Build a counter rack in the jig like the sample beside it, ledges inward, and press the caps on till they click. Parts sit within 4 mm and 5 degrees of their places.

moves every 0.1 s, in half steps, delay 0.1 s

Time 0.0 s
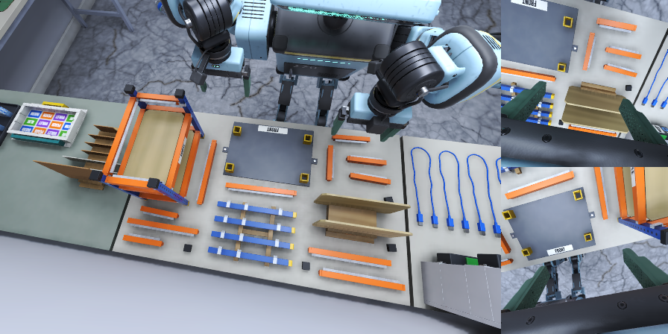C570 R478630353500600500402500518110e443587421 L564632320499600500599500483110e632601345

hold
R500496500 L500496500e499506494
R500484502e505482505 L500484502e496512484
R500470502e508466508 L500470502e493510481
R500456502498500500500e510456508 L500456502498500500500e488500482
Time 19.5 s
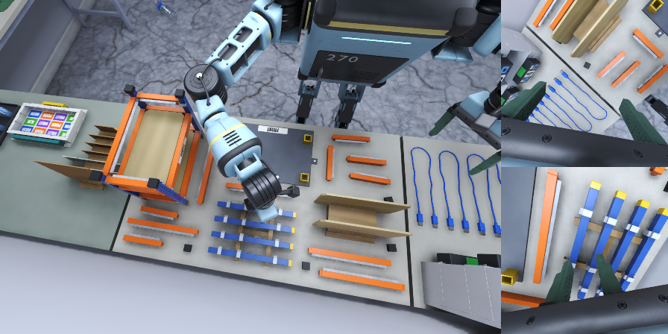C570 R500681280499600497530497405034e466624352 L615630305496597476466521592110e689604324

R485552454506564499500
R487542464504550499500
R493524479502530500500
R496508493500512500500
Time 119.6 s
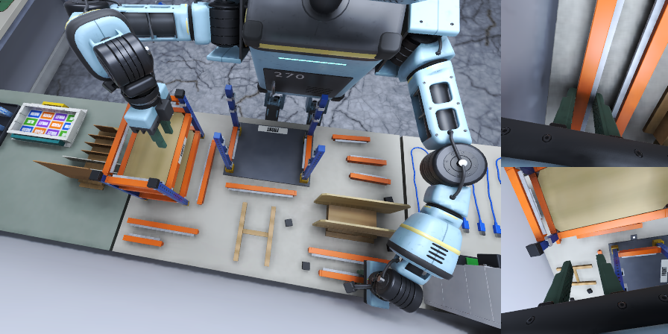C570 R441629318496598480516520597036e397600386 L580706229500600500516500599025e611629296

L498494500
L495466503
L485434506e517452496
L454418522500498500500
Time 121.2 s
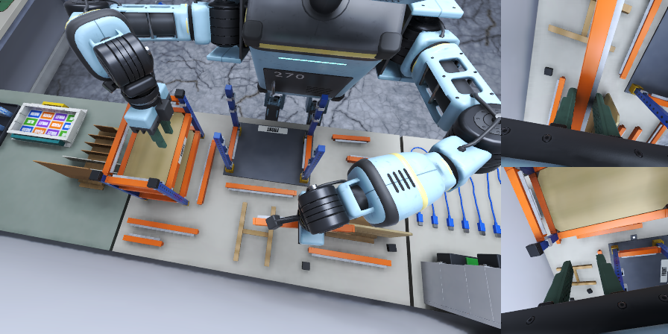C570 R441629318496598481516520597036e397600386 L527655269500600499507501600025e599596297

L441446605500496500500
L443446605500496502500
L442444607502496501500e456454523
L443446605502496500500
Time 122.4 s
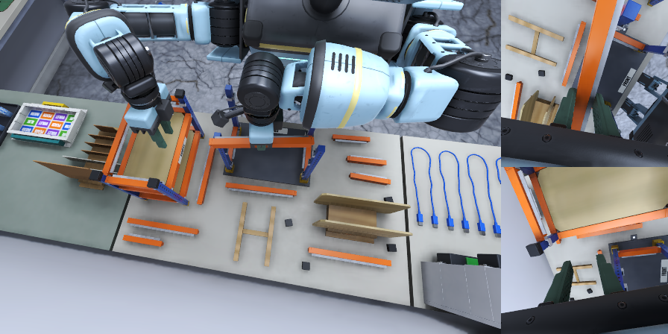C570 R441629318496598481516520597036e397600386 L502631315499600500501500600025e579576308

Le499476515
Le500456527
Le497452532
Le496454534
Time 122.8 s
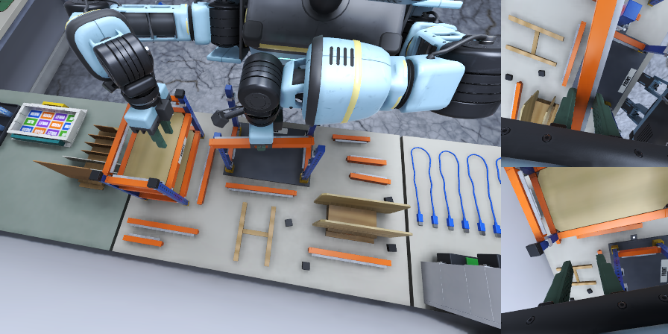C570 R441629318496598480516520597036e397600386 L502631315499600500501500600025e579572311

Le494458534
hold
Le499488511
hold
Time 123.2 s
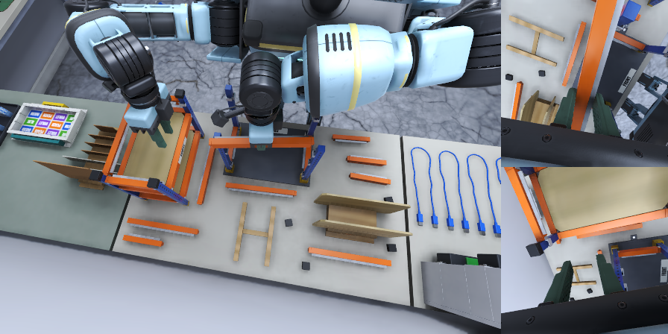C570 R441629318496598480516520597036e397600386 L502631315499600500501500600025e578564317

L500500500
hold
L500502500
L500526500
L500558500
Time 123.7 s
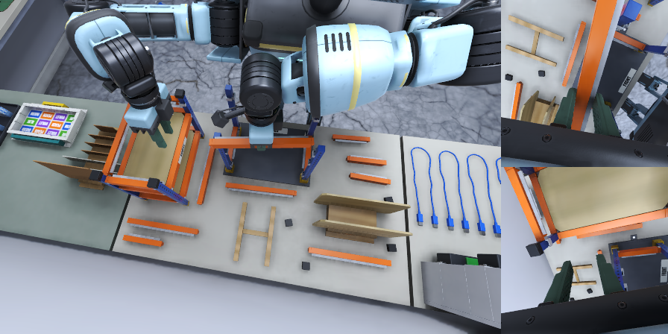C570 R441629318496598480516520597036e397600386 L502632315499600500501500600025e578563318

L500592500
L500612500e479538481
L500622500e472544480
L500622500e469550481
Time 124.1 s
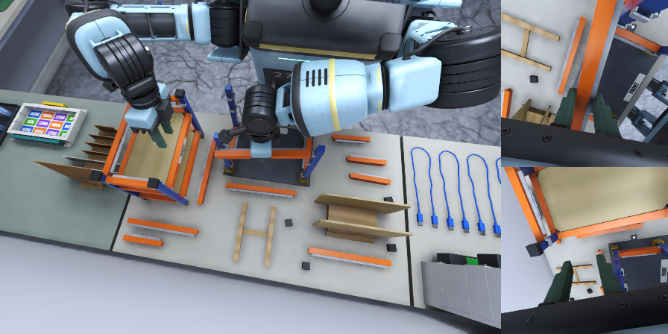C570 R441629318496598481516520597036e397600386 L502653315499600500501500600025e575570314

L500622500e469552483
L500622502e473574474
L500602500e481574474
L500580500500498500500e482554486
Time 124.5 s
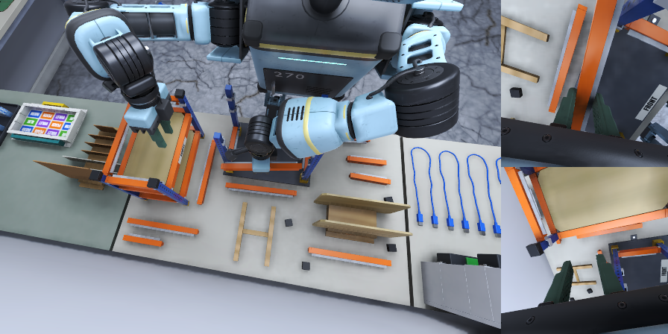C570 R441629318496598480516520597036e397600386 L502679315500600500501500600025e568583309

L500544500
L500516502
hold
hold
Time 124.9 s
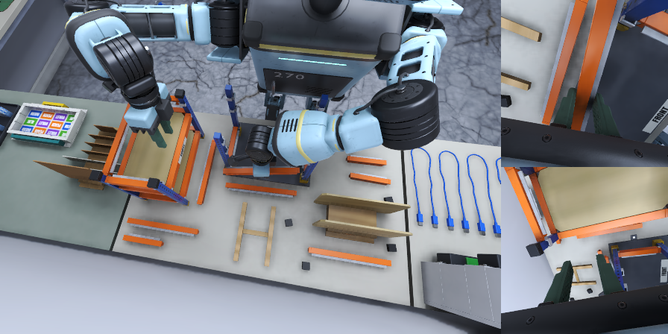C570 R441629318496598480516520597036e397600386 L502688315499600500500500600025e566590307

L514498497
L524498496500502502500
L525498500500506502500
L518500506502508500500
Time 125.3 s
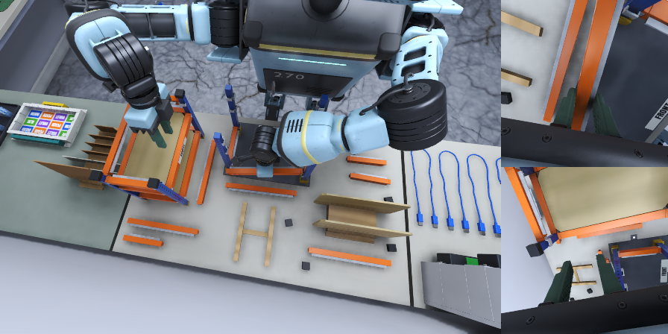C570 R441629318496598480516520597036e397600386 L505688315499600500501500600025e568589307

L509500510502512500500
L503500514500514500500
L501498514500512500500
L501498512500510500500
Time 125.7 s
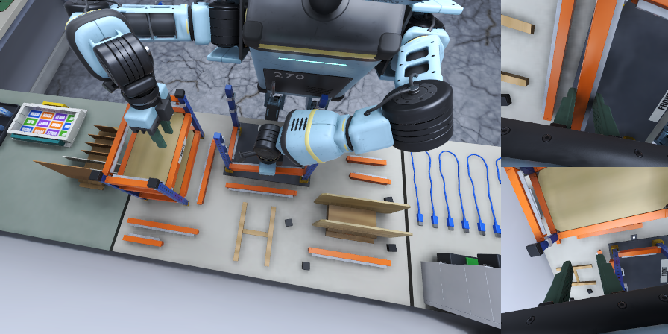C570 R441629318496598481516520597036e397600386 L507688317499600500510500599025e570589306

L502500510500508500500
L501500506500506500500
L499500504
L497502503
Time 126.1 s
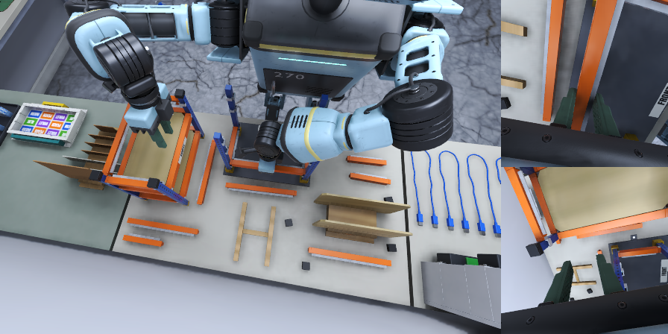C570 R441629318496598481516520597036e397600386 L507688319499600501516500599025e570589306

L496506501
L498512500
L500516500
L501520498
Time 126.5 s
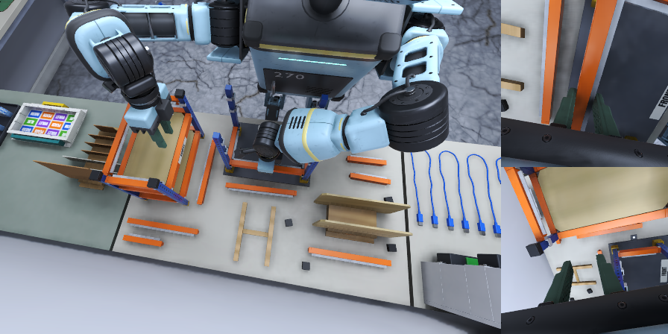C570 R441629318496598481516520597036e397600386 L506690319499600501516500599025e569590306

L501520498
L500518500
L500516500
L500516500500500498500
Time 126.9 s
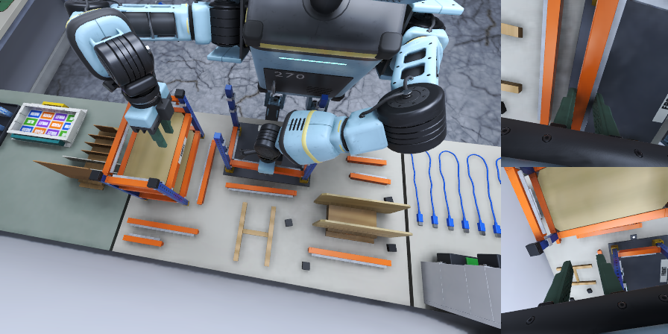C570 R441629318496598480516520597036e397600386 L507691319498600500516500599025e568591306

hold
hold
L500508500
L500500500
L500496500
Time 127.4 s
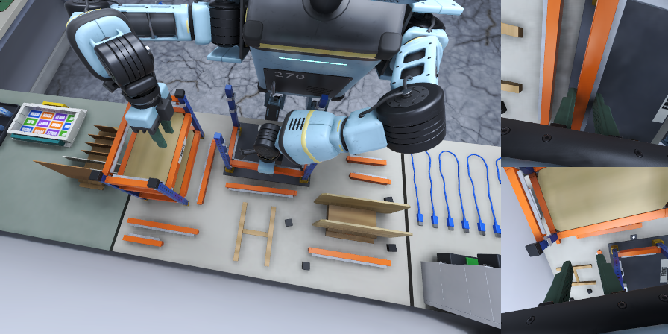C570 R441629318496598481516520597036e397600386 L507691319498600500516500599025e568591306

L500494500
L500500500
L500508500
L500514500
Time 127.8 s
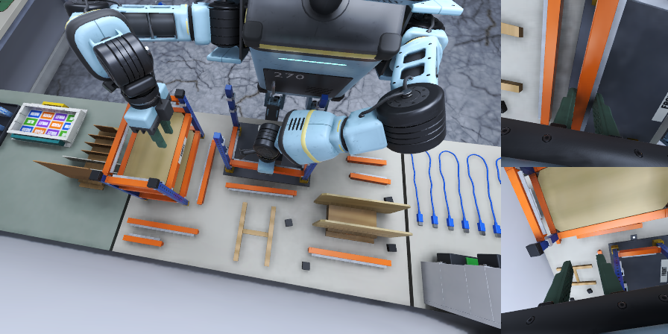C570 R441629318496598480516520597036e397600386 L507691319499600500516500599025e568591306

L500512500
L500508500
hold
hold
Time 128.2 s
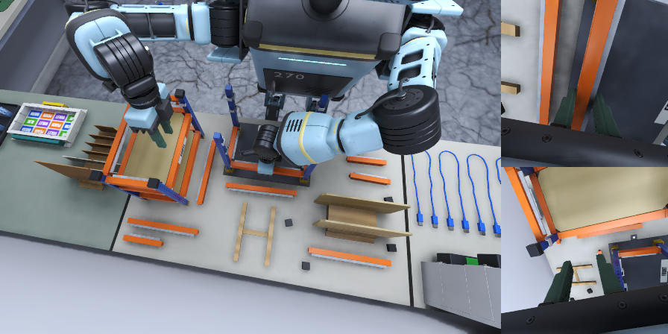C570 R441629318496598480516520597036e397600386 L507693319500600500516500599025e567592306

L498502500500500502514
hold
L500502500
hold
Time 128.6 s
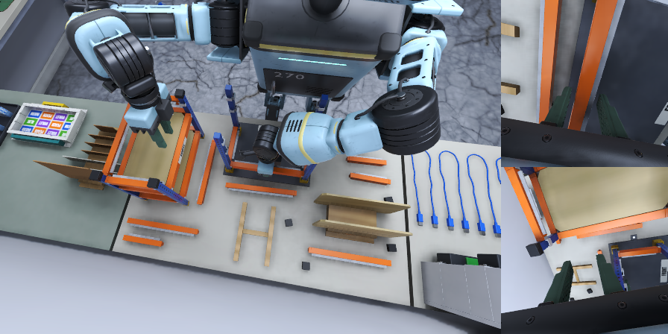C570 R441629318496598480516520597036e397600386 L506694319500600500516500599039e567593306

L500494500
L500468500
L500434498e520460505
L501402498e529444509
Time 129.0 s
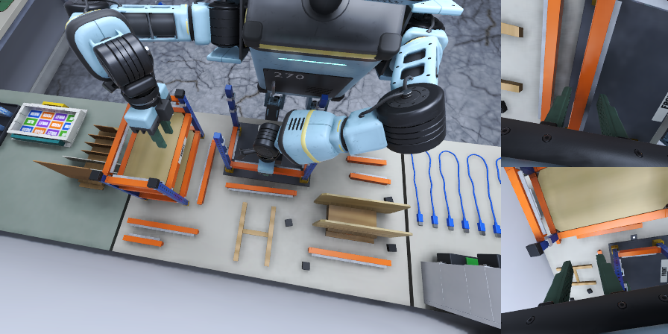C570 R441629318496598481516520597036e397600386 L507689319499600500516500599039e568591306

L502382500e538434513
L502374500e541434517
L502370500e538440520
L505370495502496500500e538446520
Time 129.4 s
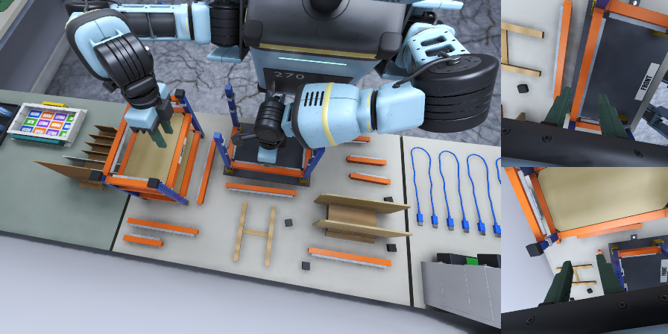C570 R441629318496598480516520597036e397600386 L507663319499600500516500599039e576578309

L511380485502488500500
L528422456500462500500
L546472427500438498500
L556514410501424498500
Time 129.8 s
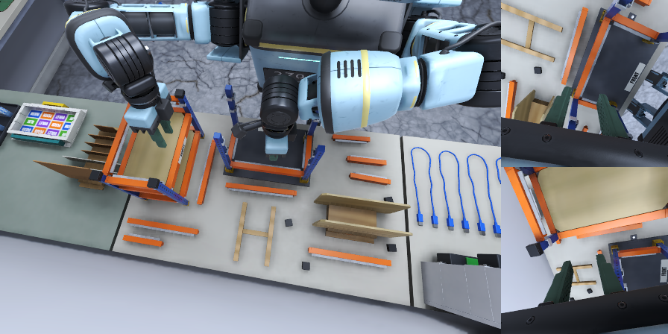C570 R441629318496598480516520597036e397600386 L511642312498600500496500600039e585568312

L558536408502422500500e539506490
L558546408500422500500
L556544410500422498500
L556544410500422498500e535534475
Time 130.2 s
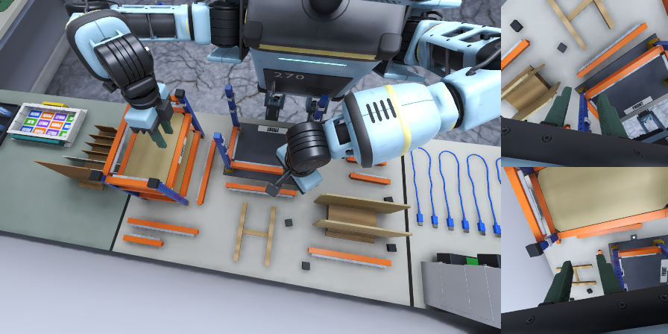C570 R441629318496598481516520597036e397600386 L524650292499600501442499581039e594569310

L558546409500422500500
L558546411500422500500e530536478
L559546415498422499500e532540480
L563548423498422499500e539552476
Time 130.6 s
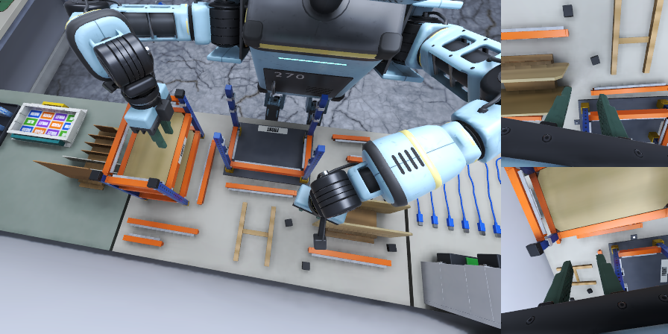C570 R441629318496598481516520597036e397600386 L536659273499600501406498535039e601576305

L567550430500422500500e542552479
L573552437500422500500e545552483
L577552444500424500500e548552486
L581554451500424500500e551550489
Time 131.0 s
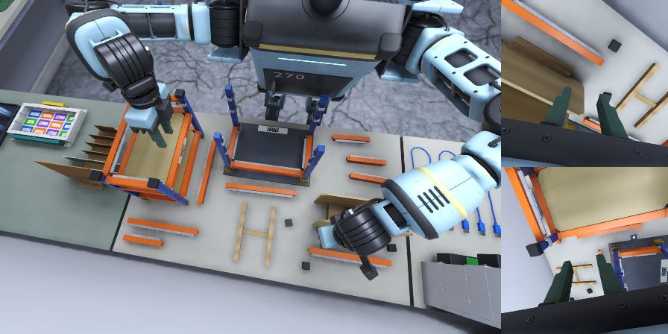C570 R441629318496598480516520597036e397600386 L551671258499600500403499477039e610588300

Re500494502 L586558456500422498500e556556494
L592560463500420498500e553550499
L592558465500422500500e550548502
L591564469500422500500e546552503
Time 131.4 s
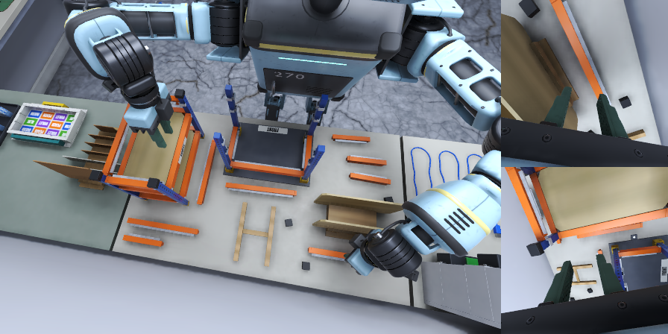C570 R441629318496598480516520597036e397599387 L570683249499600500432499427039e621599299

L589562470500424500500e536542504
L575546471500436500500e526530506
L557538480500452500500e522534505
L532520488500472500500e515526502
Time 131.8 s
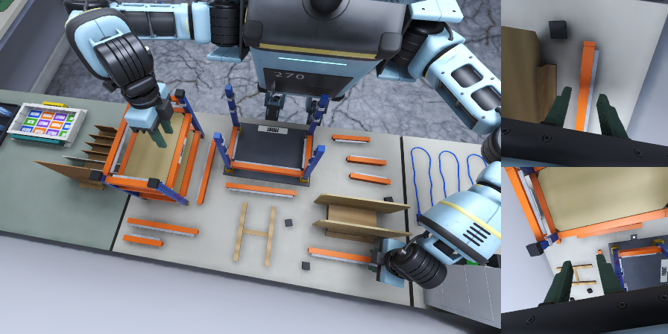C570 R441629318496598480516520597036e397599387 L588695242498600500477500403039e629608300

Le504508501
hold
hold
hold
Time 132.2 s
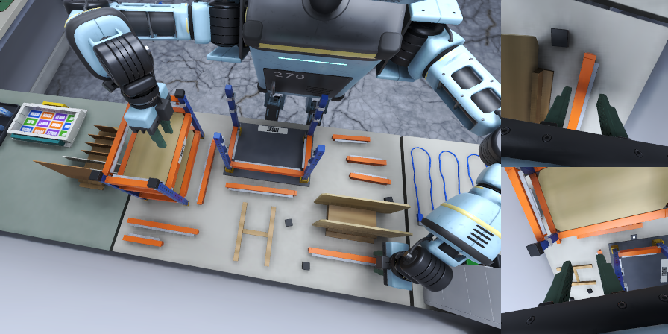C570 R441629318496598480516520597036e397599386 L591696242498600500485500401039e631611300

hold
L468502504500500498497
L436506509
L419516514500502498500
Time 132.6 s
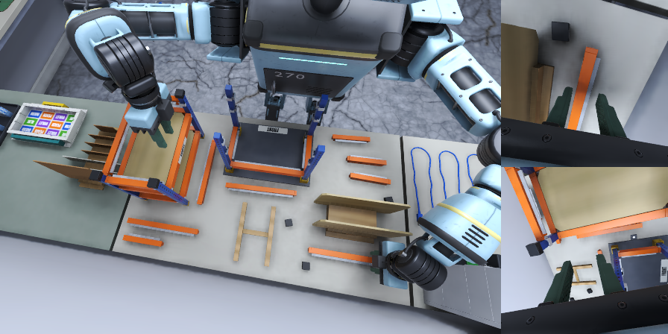C570 R441629318496598480516520597036e397599386 L586697242499600500485500401036e630611300

L425528512
L448542507
L476550504
L494534501
